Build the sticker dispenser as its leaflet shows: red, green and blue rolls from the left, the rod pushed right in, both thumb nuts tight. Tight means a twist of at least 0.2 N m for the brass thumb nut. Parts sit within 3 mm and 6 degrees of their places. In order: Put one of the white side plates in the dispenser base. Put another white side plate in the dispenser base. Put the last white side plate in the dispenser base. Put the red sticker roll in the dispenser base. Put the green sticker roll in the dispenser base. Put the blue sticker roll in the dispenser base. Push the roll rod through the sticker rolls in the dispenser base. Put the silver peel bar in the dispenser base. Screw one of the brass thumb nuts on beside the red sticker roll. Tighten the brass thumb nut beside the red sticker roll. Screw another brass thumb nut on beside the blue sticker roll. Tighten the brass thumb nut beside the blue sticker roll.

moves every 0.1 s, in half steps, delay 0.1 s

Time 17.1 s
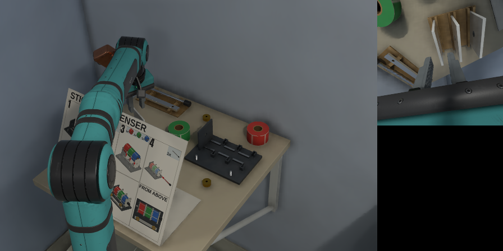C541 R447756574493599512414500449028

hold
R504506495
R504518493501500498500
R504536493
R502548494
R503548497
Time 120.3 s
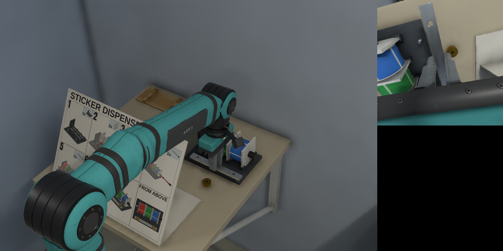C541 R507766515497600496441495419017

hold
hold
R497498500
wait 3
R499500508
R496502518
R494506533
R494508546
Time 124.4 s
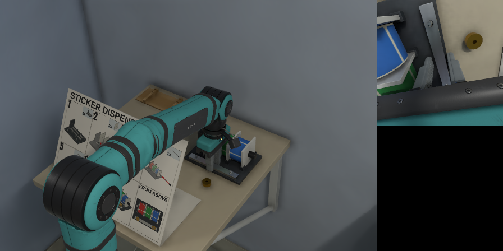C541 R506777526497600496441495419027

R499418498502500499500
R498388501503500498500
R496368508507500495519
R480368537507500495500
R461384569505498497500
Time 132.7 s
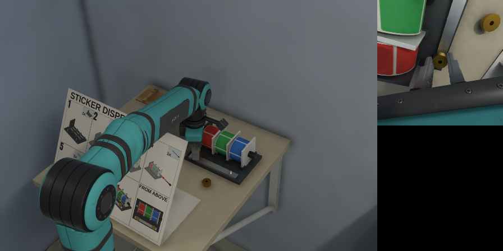C541 R493773535499600500483500401025

R500500498500632500500
R499500498500636500500
R502500499500638500500
R501500499500638500500
R501500498500636500500
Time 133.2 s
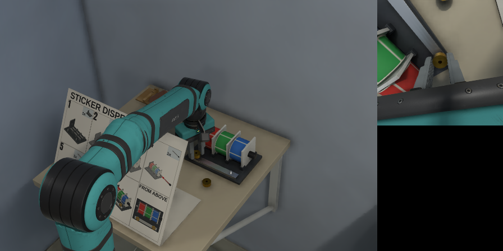C541 R493773535499600500410500456025

R501500498500636500500
R500500498500636500500
R500500498500636500500
R500500498500636498500
R502500499499636498500
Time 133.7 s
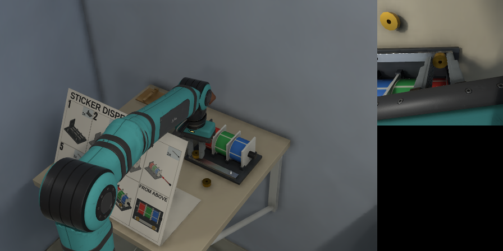C541 R493773535499600500413499549025

R502500499499638498500
R501500499499638499500
R501500498498636499500
R501500498498636499500
R500500498498636500500
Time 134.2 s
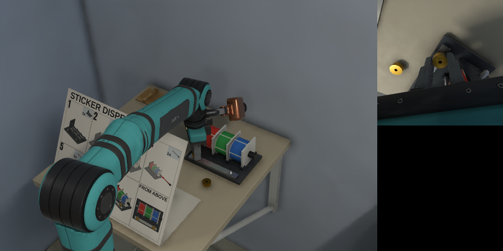C541 R493773535499600501493499600025

R500500498498636500500
R500498498498636500500
R501498497498636501500
R502498499498636501500
R501498499499636501500
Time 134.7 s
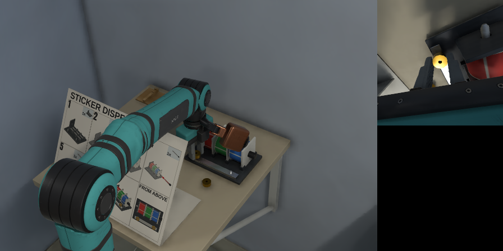C541 R493773535500600501579500561025

R501498498499630502500
R501498498499594502500
hold
hold
hold
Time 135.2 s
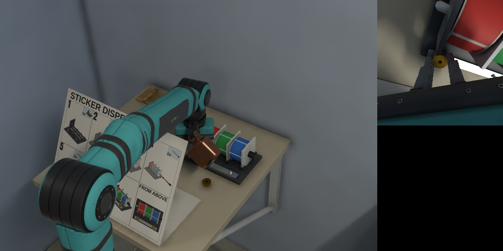C541 R493773535500600500600500496025

hold
R500498498500500500500
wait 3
R500500498500498500510
R500500498500492500506
R500500498500456500500
R500498498500414500500
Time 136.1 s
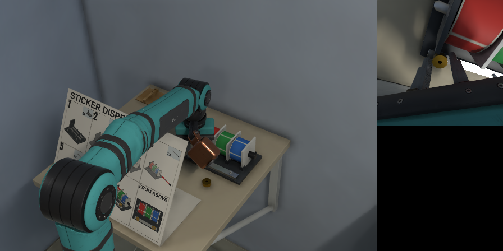C541 R493774535500600500600500496031

R500498498500380500500
R500498500500368500500
R498498499501364498500
R498498499501364498500
R499498499501364499500
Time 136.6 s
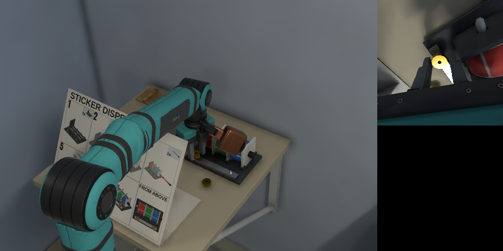C541 R493774535499600500575501566031

R500498497502364499500
R499498498502364499500
R499496498502364499500
R500496498502366500500
R500498498502366500500
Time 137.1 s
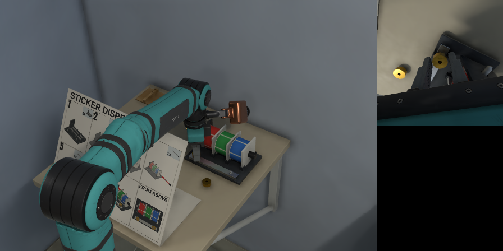C541 R493774535500600500486500599031

R499498497500366500500
R498498499500364500500
R499498499500364500500
R499498498501364502500
R499498498501364502500
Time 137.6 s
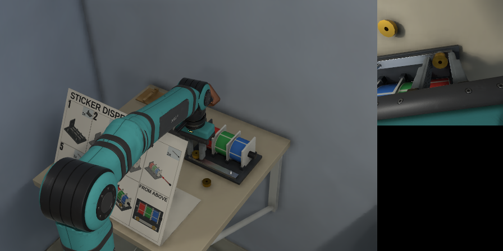C541 R493774535500600500410500544031

R499498498501364502500
R500498498500364500500
R500498498500364500500
R501498498500366500500
R500498500499366502500
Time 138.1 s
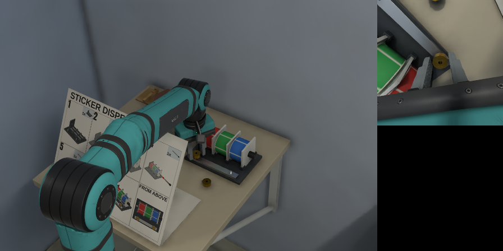C541 R493774535500600500414500449031

R500498500499364501500
R499498498500372500500
R499498498500408500500
R499496498500450500481
hold
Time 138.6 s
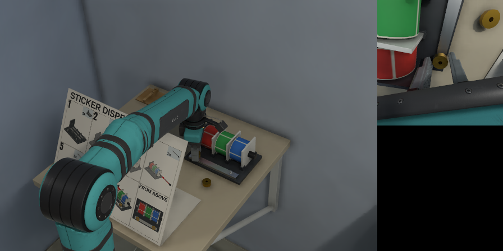C541 R493774535500600501488501401031

R500498498500504500500
R500498498500546500500
R500498498500588500500
R500498498500620500500
R500498498500632500500
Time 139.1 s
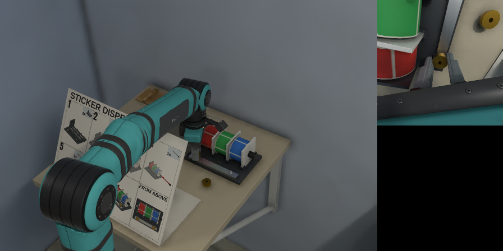C541 R493774535500600500475500403025

R500498500500634500500
R500498500500634500500
R500498500501636501500
R500498500502636501500
R500498500502636501500
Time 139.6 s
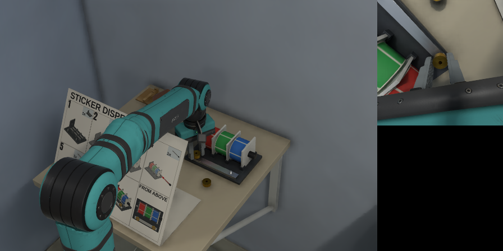C541 R493774535500600499406500465025

R500498500500636500500
R500496500500636498500
R500496500500636498500
R502496499501636497500
R502496499500636497500
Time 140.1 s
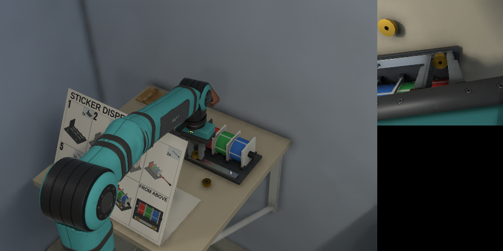C541 R493774535499600500419499558025

R501496499499636499500
R501496498498634499500
R501496498498634499500
R502496498498636498500
R502496498498636498500
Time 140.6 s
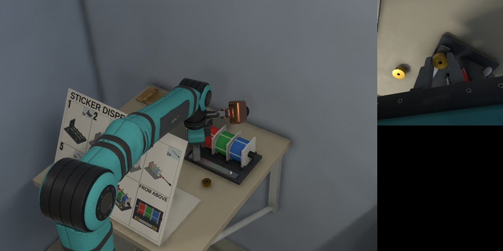C541 R493774535499600501503500600025

R501496498498636500500
R502496499498636501500
R502496499498636501500
R501496499499636501500
R501496498499628502500
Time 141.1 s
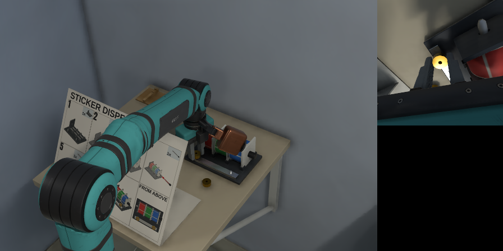C541 R493774535500600501585500553025

R501496498497592501500
hold
hold
R500496498500504500500
hold
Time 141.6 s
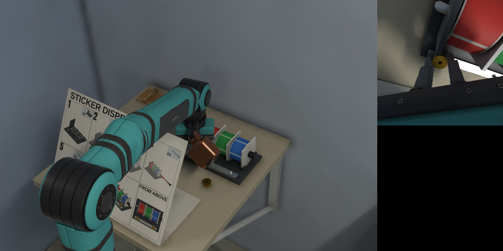C541 R493774535500600500600500496025

hold
hold
R500496498500498500510
R500498498500492500506
R500498498500456500500
